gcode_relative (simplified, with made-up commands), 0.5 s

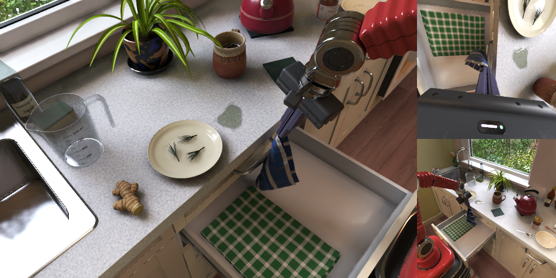R 524 98 332, 29 -1 -96, 94 -19 28, 1. Camera 292 552 882, 48 -44 -76, -73 -68 -7

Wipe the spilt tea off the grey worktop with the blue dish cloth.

G91 G1 X43.3 Y-2.3 Z-7.0 A-0.6 B0.0 C2.1 S0.0
